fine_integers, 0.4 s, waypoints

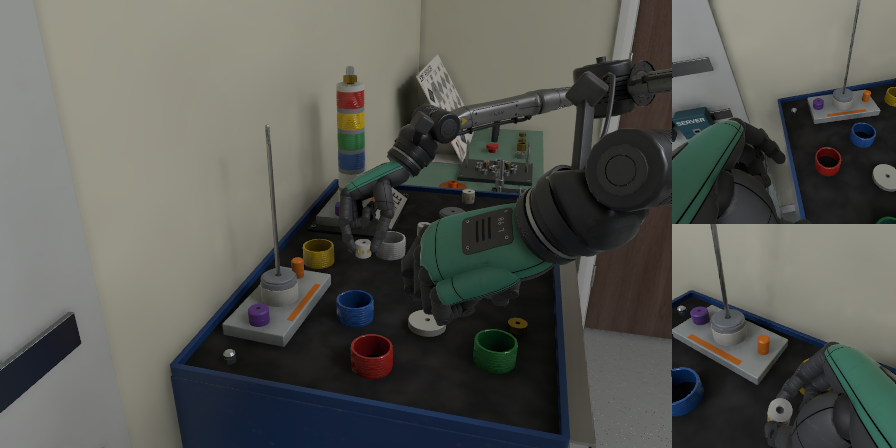R 599 -73 51, -7 49 -87, 99 12 -1, 9, tips 15 30 124, 15 63 126, 7 44 67, -10 41 58, -21 39 53. L 430 245 172, 6 -49 -87, -99 -13 0, 40, tips 15 -9 125, 15 -85 125, 6 -43 74, -10 -40 66, -21 -39 60. Base. Camera 399 733 461, 26 -87 -41, -96 -28 -3
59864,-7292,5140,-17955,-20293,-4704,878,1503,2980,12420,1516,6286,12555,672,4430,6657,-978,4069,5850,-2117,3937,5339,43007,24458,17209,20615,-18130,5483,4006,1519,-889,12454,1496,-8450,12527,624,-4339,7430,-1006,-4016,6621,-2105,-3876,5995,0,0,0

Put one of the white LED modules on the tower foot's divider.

62375,-5135,13465,-18469,-19898,-4843,0,1603,4426,12026,1722,4870,12128,675,4432,6284,-975,4187,5606,-2115,4036,5201,43006,24487,17204,20614,-18129,5486,3955,1581,-931,12367,1529,-8439,12526,626,-4323,7410,-1017,-4046,6556,-2074,-3867,6002,-2,-4,0
